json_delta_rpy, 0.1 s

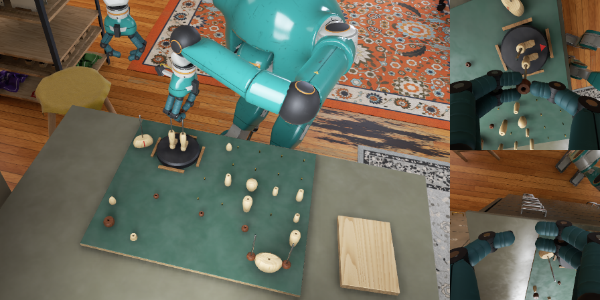R 422 -269 192, 0 0 -100, -64 76 0, 24, tips 0 -21 130, 12 20 130, -12 20 131. L 458 19 178, 4 -4 -100, -98 -18 -3, 9, tips 0 14 129, 12 -11 131, -12 -12 131. Base. Camera 1025 646 990, -51 -42 -75, -68 73 5

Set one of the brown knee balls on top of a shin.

{"left": {"position": {"x": 0.1, "y": 0.0, "z": -2.0}, "grip": 0.00}}
